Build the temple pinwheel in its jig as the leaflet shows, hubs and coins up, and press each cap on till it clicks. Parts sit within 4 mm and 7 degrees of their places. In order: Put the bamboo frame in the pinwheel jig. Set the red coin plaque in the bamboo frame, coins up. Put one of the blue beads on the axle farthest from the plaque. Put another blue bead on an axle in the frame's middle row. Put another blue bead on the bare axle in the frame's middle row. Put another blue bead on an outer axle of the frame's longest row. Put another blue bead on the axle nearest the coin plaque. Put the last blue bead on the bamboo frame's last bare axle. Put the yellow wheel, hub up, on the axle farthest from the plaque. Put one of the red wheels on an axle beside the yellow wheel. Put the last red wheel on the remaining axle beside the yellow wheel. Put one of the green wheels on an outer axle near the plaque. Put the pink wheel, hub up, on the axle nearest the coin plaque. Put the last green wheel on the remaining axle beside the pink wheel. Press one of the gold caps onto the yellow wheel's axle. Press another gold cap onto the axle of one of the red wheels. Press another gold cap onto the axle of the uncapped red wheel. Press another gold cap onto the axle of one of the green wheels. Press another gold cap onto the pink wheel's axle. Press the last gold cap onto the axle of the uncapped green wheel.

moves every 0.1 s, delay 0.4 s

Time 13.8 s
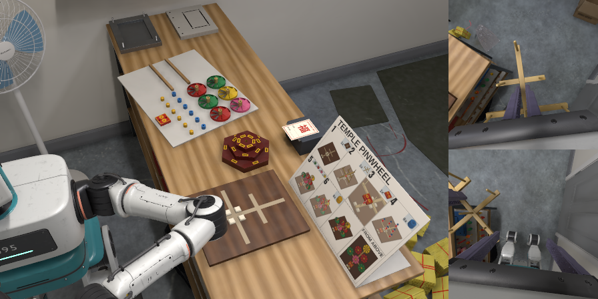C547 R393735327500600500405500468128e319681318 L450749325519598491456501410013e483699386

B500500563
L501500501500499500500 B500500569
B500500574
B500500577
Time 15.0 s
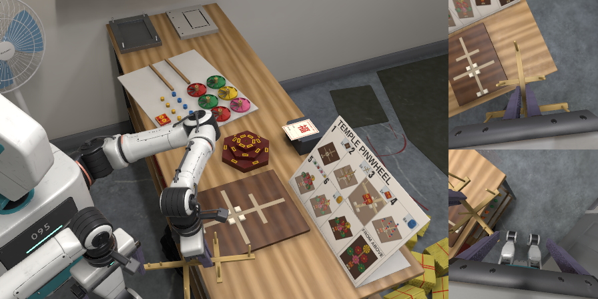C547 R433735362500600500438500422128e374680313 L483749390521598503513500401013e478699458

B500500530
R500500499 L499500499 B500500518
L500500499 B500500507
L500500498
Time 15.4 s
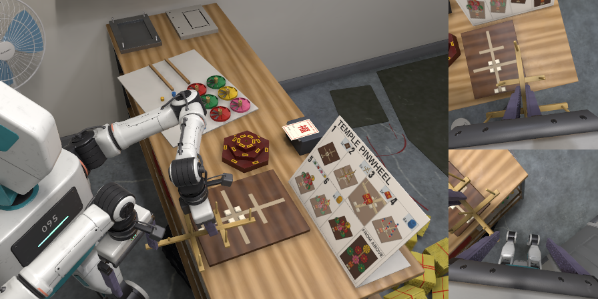C547 R441735375500600500452500412128e392680318 L485749412520598506529500404013e468699479

hold
L500500500500501500500
hold
hold
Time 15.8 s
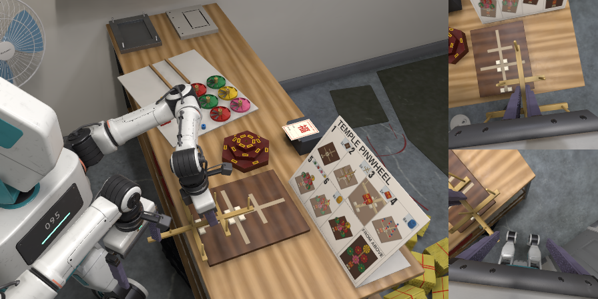C547 R442735379500600500456500410128e398680320 L485749418520598507533500406013e464699486

hold
L505502506
L511504514
L520507525500499500500
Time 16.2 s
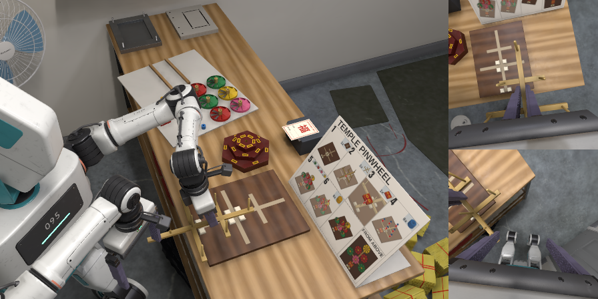C547 R442735379500600500456500410128e397681320 L485749417520598507532500405013e464699485

L528509535
L532510540500498500500
L533511541
L534513541e489510523
L532515540500499499500e490508519
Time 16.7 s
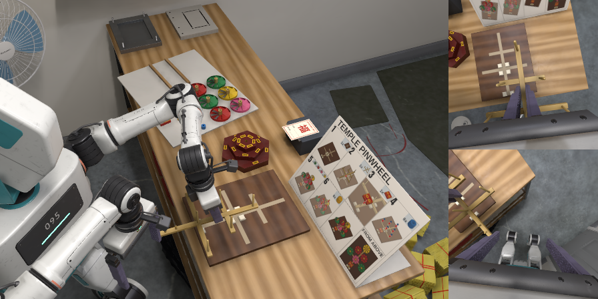C547 R442735379500600500456500410128e397681320 L490751423520598507533500406013e463702490

L526518532500498499500e492509515
L519523523e495511510
L513527515e497509506
L508529510
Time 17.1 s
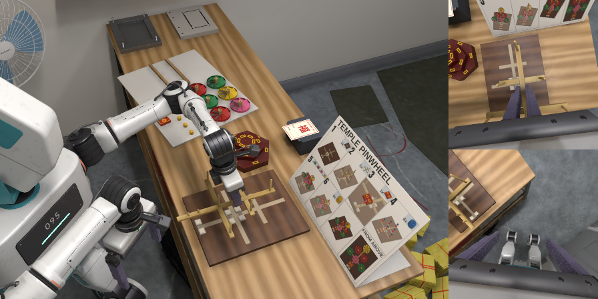C547 R442735379500600500456500410128e397680320 L504756441519598507534500406013e459707501

L505530506
L501531502
L500527500
L500520500
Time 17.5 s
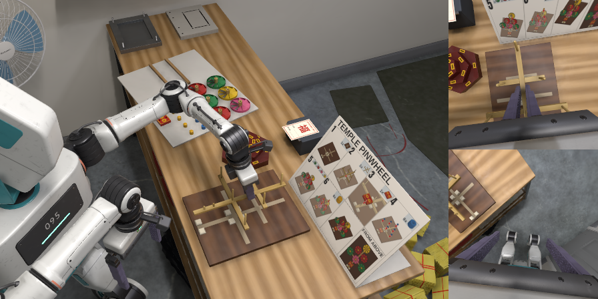C547 R442735379500600500456500410128e397681320 L513766452519598508536500407013e456711506

L500510500
L500503500
hold
hold
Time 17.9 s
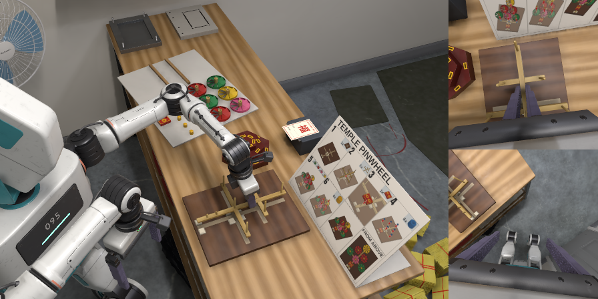C547 R442735379500600500456500410128e397681320 L514779453520598508536500407013e456715508

L500502500
L500505500500500501500
L500508500
L500508499
L500508500
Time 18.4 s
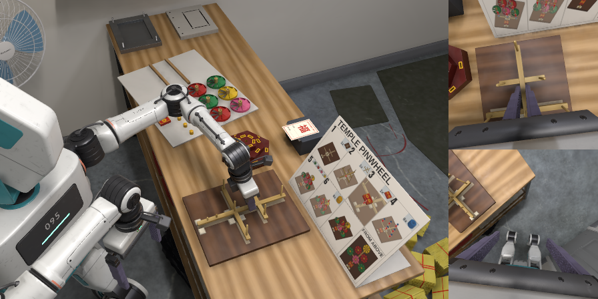C547 R442735379500600500456500410128e397681320 L515782453520598508536500407013e456716508

L499507500500500500515
L499504500
L500501500
hold
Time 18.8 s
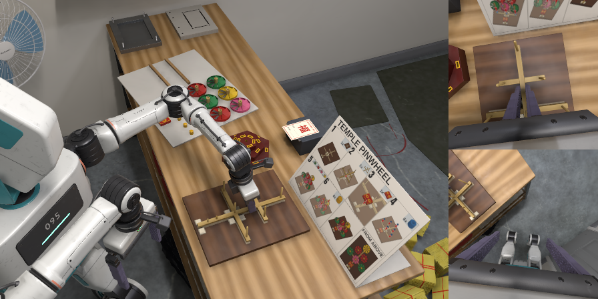C547 R442735379500600500456500410128e397681320 L515785453519598508536500407013e456717508

hold
hold
hold
hold
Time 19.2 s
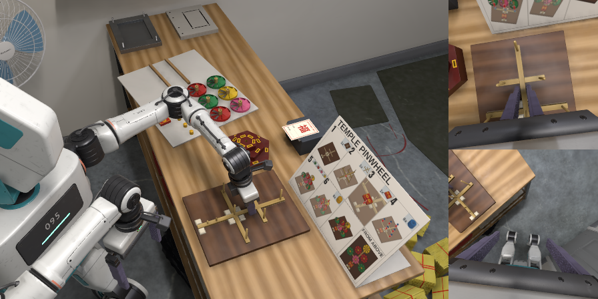C547 R442735379500600500456500410128e397681320 L514787453519598508536500407028e456718508

L500492500
L500482500
L500467500
L499456501e500485498
L496454505e497485502
L490462513500500500536e492491509
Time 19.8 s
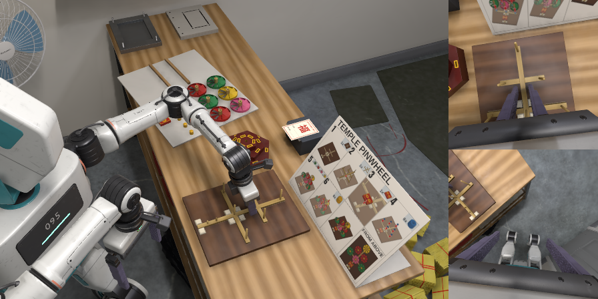C547 R442735379500600500456500410128e397681320 L514784454519598508536500407028e456717508

L481478526500499501500e483499520
L473492537499497502500e474506529
L468499542499497503500
L467501543499498503500
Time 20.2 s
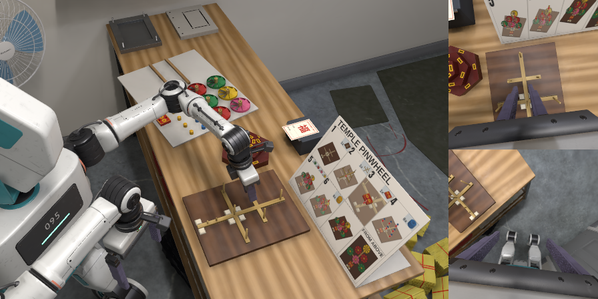C547 R442735379500600500456500410128e397680320 L513766455519598507536500407028e455712508

L467501544499498503500
L467501544499497503500
L467502543499497503500
L467502543499497503500
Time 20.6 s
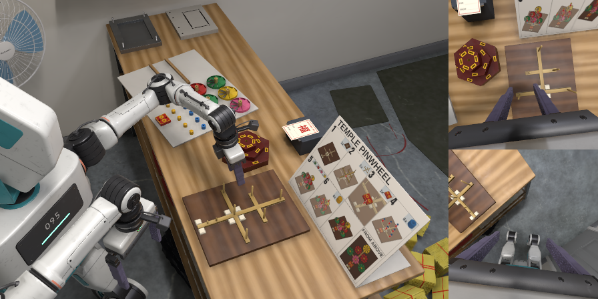C547 R442735379500600500456500410128e397681320 L501763471517598507539500408064e445714520

L467502544499498503500
L467501544499498503500
L467502544500497503500e456506510
L467502543500497503500e454496508
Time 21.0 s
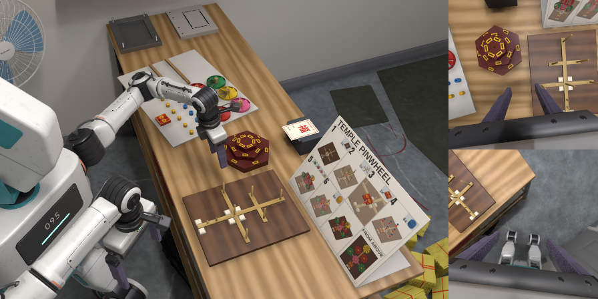C547 R442735379500600500456500410128e397681320 L487763490513599505543499409064e427721532

L467501543499498503500e450488506
L467501544499498503500e451483502
Re499497499 L467501543499497502500e452476498
L467501543499497502500e454472494
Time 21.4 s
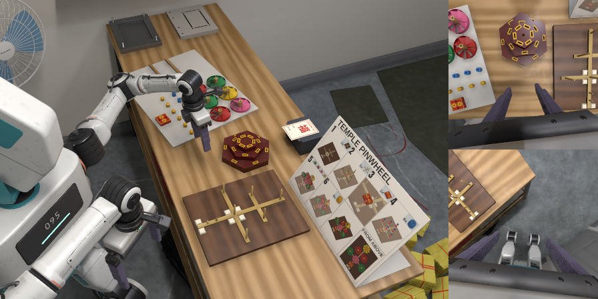C547 R442735379500600500456500410128e397680320 L473764510510599504546499411064e408727538

L467500544500498502500
L468501544500497502500
L468504543499496503500
L468506542499496504500
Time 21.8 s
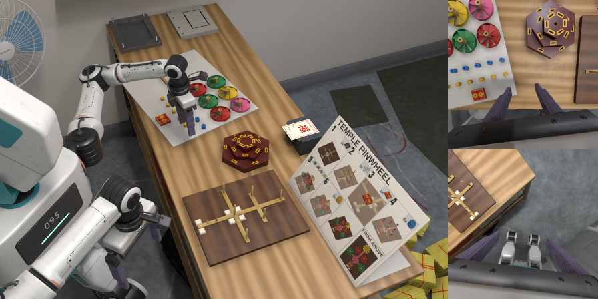C547 R442735379500600500456500410128e397680320 L458764529506600502549499413064e386719539

L470511538499497503500
L474516534
L480525528e490512497
L485530521501500501500
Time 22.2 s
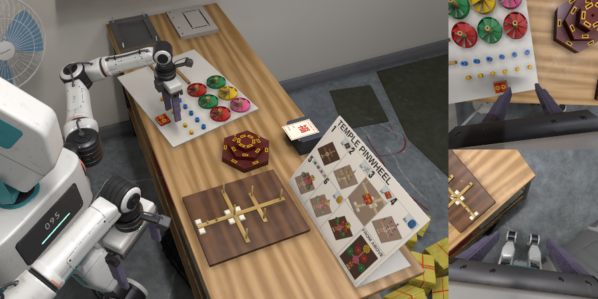C547 R442735379500600500456500410128e397680320 L444765548502600500553499415064e372715536

L491528512
L496520505
L499511501
hold
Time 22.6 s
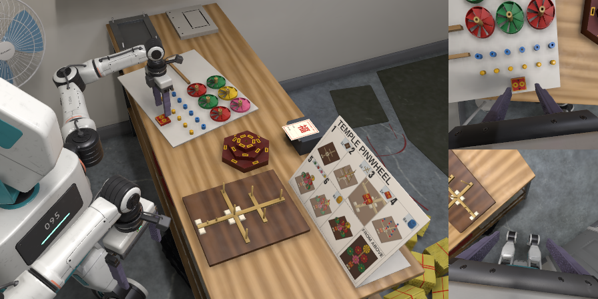C547 R442735379500600500456500410128e397680320 L434774562501600499555499416064e366717534

hold
hold
hold
L500503500
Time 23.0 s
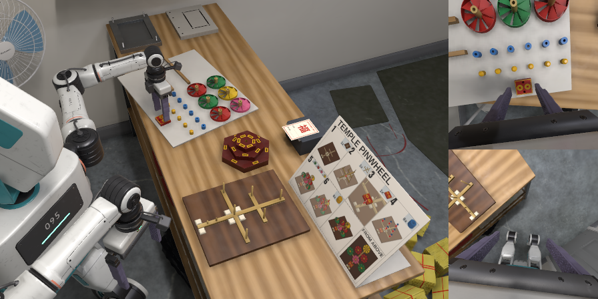C547 R442735379500600500456500410128e397680320 L432781564500600500555500416064e364720534

L501507500
L501512499
L501515499
L500513500
L500509500
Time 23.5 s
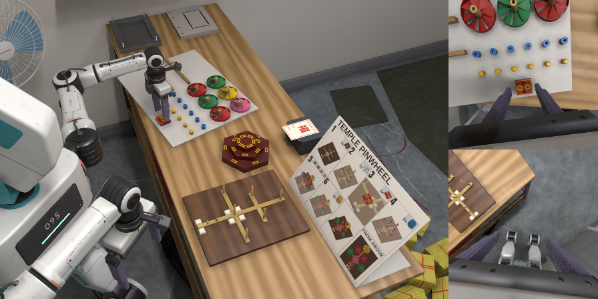C547 R442735379500600500456500410128e397680320 L432782564500600500555500416064e364721534

L500505500
hold
hold
L500500500500500500460
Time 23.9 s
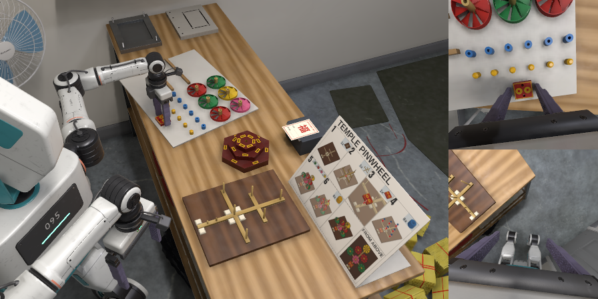C547 R442735379500600500456500410128e397680320 L432788564500600500555500416064e364722533

L500500500500500500460
L500500500500500500460
hold
L500500500500500500460
L500500500500500500490
L500500500500500500490
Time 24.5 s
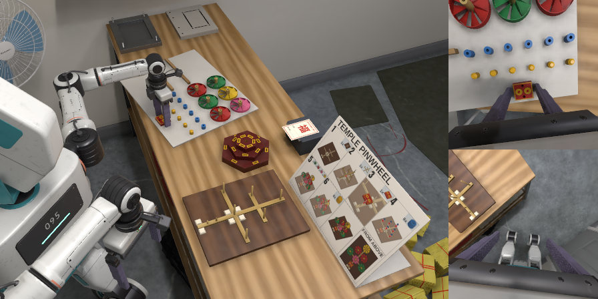C547 R442735379500600500456500410128e397680320 L432789564500600500555500416064e364723533

L500500500500500500490
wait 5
L500492500
L500482500
L500467498
L502456495e503488501
L507455485
L512461473
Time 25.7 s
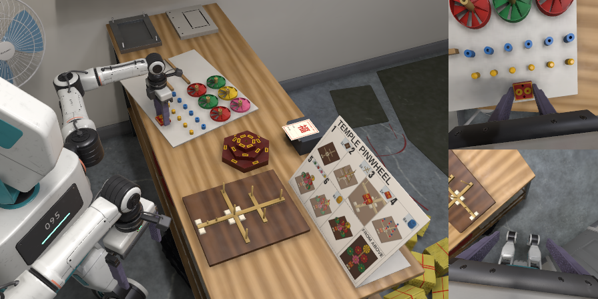C547 R442735379500600500456500410128e397680320 L432788564500600500555500416049e364722533

L516474461499502500500
L519486454499504500500
L521495451
L522499449499502500500
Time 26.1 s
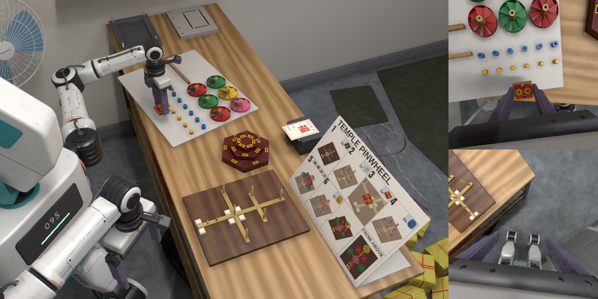C547 R442735379500600500456500410128e397680320 L434771561500600500555500416049e365717534

L522500449499503500500e520491505
L522500450499503500500e523485504
L522501449499503500500e528489505
L522501449e534497506
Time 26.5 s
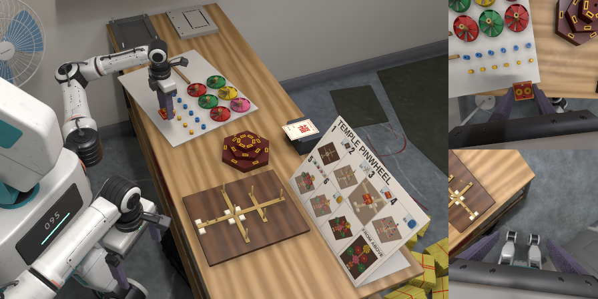C547 R442735379500600500456500410128e397680320 L441763542500600501552501414049e369714535

L522500449499502500500e539501506
L521500449499503500500e543503504
L521500450499503500500e547504501
L522500450499502499500e552508497
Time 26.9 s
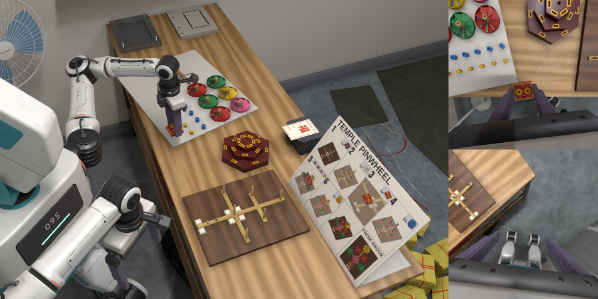C547 R442735379500600500456500410128e397680320 L451763520500600501548501412049e379709537

L522500450499502499500
L522500450499503500500
L521500450499503500500
L521501450500503500500
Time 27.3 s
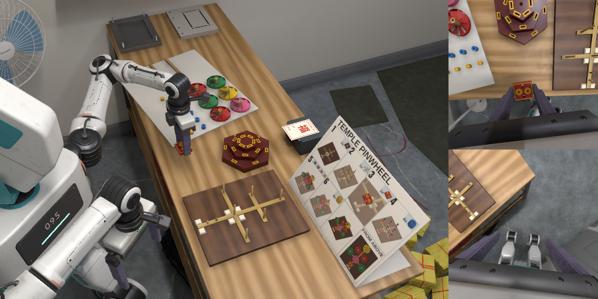C547 R442735379500600500456500410128e397680320 L460763498499600501545501411049e399710538

L521500450
L521500450500502499500e552516465
L520503453499503499500
L518506458499504499500
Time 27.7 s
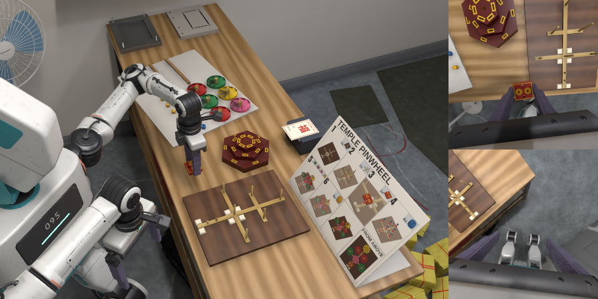C547 R442735379500600500456500410128e397680320 L469763476500600500541500409049e425716532

L514513467
L511519476e514506482
L507525484e506507491
L505528490e501508497
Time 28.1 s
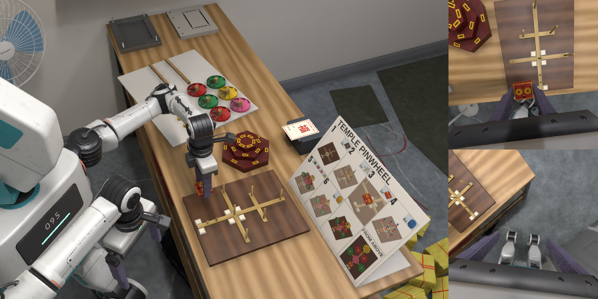C547 R442735379500600500456500410128e397680320 L478763454500600500538501408049e448724517

L502526495e498505502
L500520499
L500511500500500500500
hold
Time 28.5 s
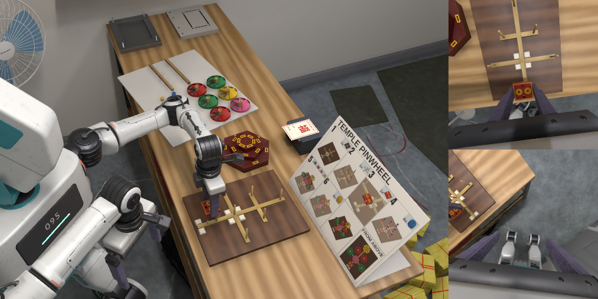C547 R442735379500600500456500410128e397680320 L483771443500600500536500407049e456728508

L500500500
hold
hold
L500502500
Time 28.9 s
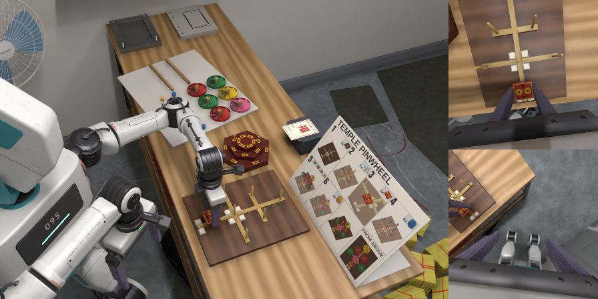C547 R442735379500600500456500410128e397680320 L483780441500600500536500407049e455730509

L500505500
L500507501501500500500
L500508501
L500508500
L500509500500500500513
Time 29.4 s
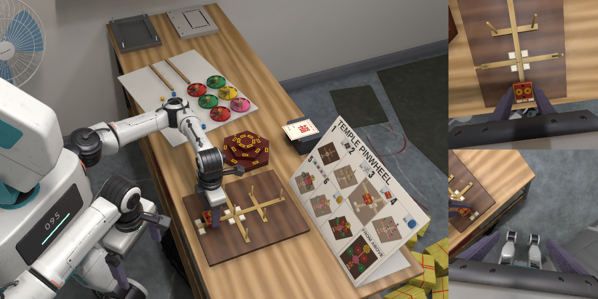C547 R442735379500600500456500410128e397680320 L483781441500600500536500407049e455730509

hold
L500502500
hold
hold
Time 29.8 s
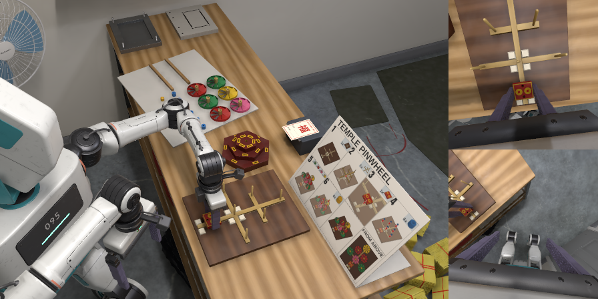C547 R442735379500600500456500410128e397680320 L483784442500600501536501407049e455731509

hold
hold
hold
L500492500
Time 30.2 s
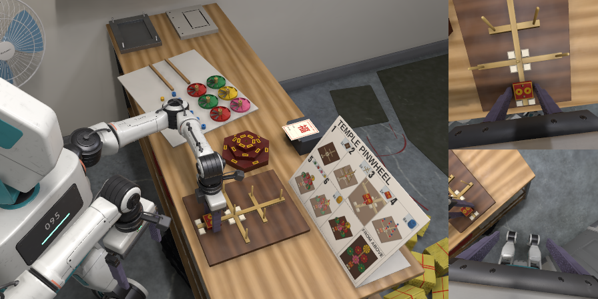C547 R442735379500600500456500410128e397680320 L483785442500600501536501407062e454731509

L500482500
L500468499
L500458501500500500470
L499459509e500482503
L497467520e493481511
L496481535500500500500e480488524
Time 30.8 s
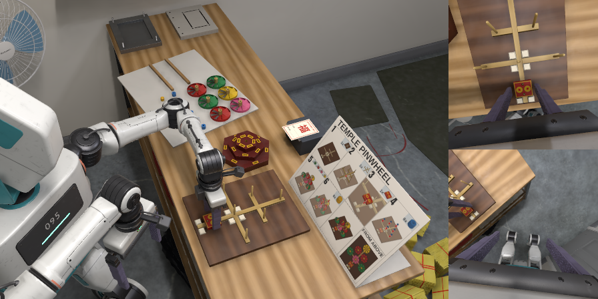C547 R442735379500600500456500410128e397680320 L483780442500600501536501407062e455730509

L496494546
L495500552500500499500
L494501553501500499500
L494501553
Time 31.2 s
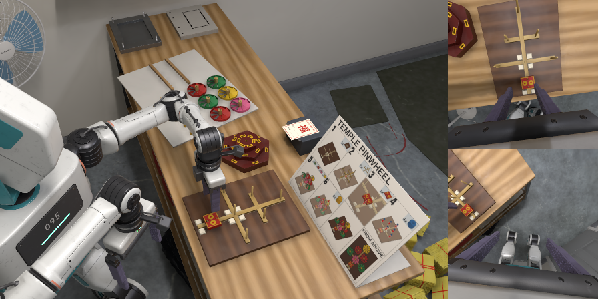C547 R442735379500600500456500410128e397681320 L483764447501600500536500407048e455724510

L495501552501500499500
L495502553
L495502553
L495501553
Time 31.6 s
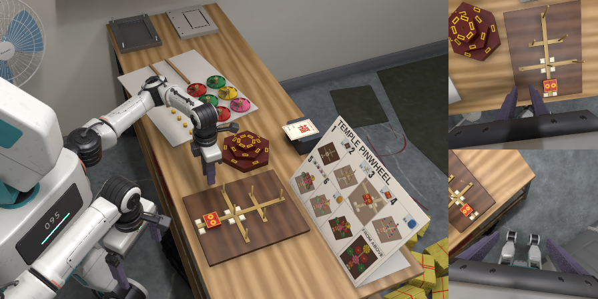C547 R442735379500600500456500410128e397680320 L481763470502600501536500407032e439720525

L495501553501500499500
L495501553e465495508
L494501553501500499500e471498505
L495501552501500499500
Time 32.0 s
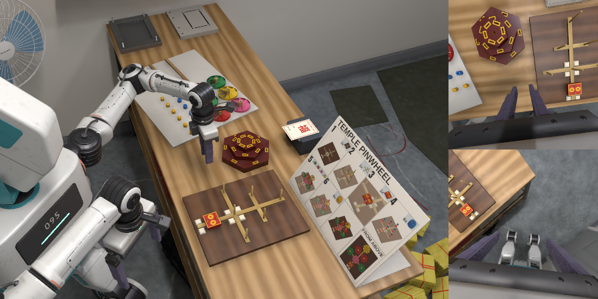C547 R442735379500600500456500410128e397680320 L479764493503600501536500407032e420716535

L495501552501500499500
L495503552501500499500
L495507552501500498500
L495511548
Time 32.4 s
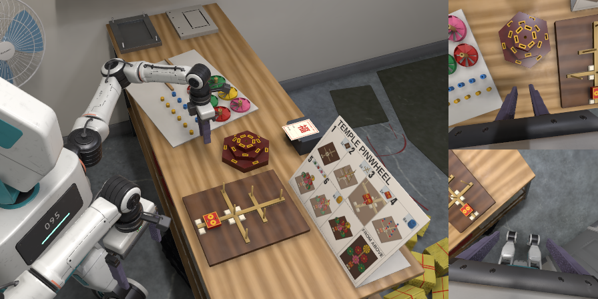C547 R442735379500600500456500410128e397680320 L476765517504600501536500407032e405713538

L496515541
L497523533e498506501
L498529526
L499527515
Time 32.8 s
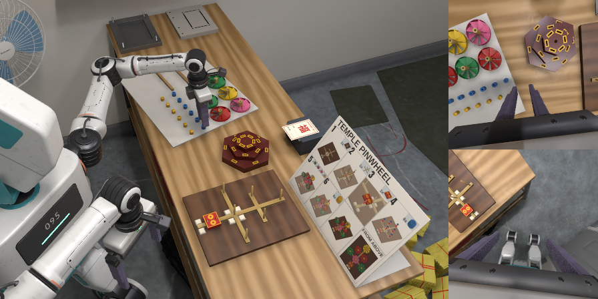C547 R442735379500600500456500410128e397680320 L474767539506600501536499407032e397712539

L499520506
L500510501
hold
hold
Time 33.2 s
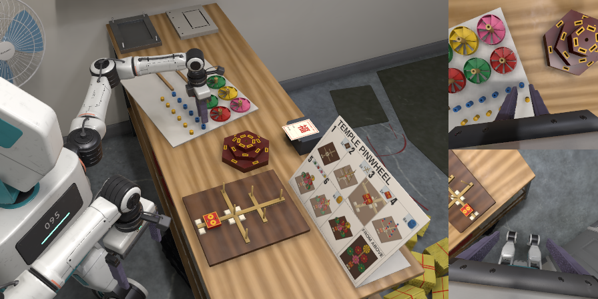C547 R442735379500600500456500410128e397680320 L473777553506600501536499407032e395713539

hold
hold
L500503500
L500508500
L500512499
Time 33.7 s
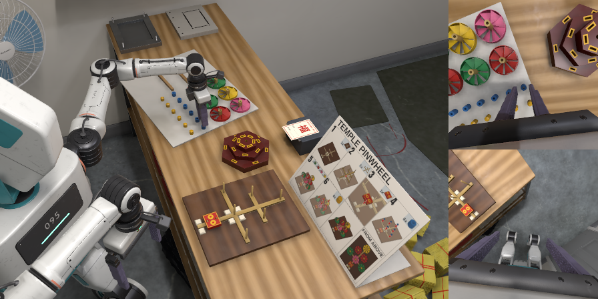C547 R442735379500600500456500410128e397680320 L473781553506600502536500407032e395714539

L501515499
L501513499
L500509500
L500505500
hold
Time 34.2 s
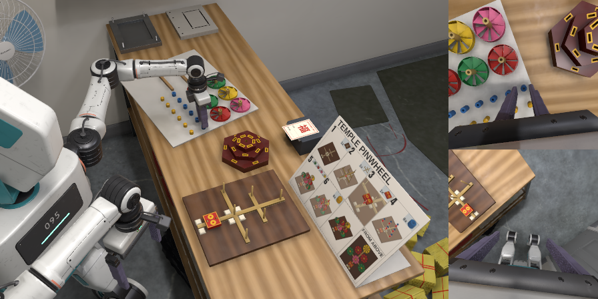C547 R442735379500600500456500410128e397680320 L473784553506600502536500407032e395714539

hold
L500500500500500500468
hold
hold
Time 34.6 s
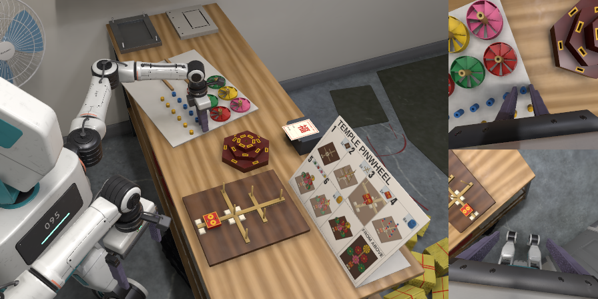C547 R442735379500600500456500410128e397680320 L473788553506600502536500407032e395714539

hold
hold
hold
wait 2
L500492500
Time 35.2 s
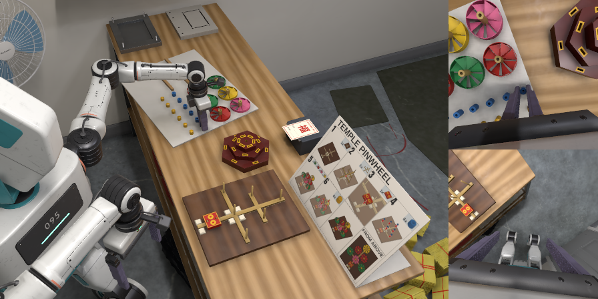C547 R442735379500600500456500410128e397680320 L473789553506600502536500407016e395714539

L500481500
L501467498
L503456495
L510454486
L518461475
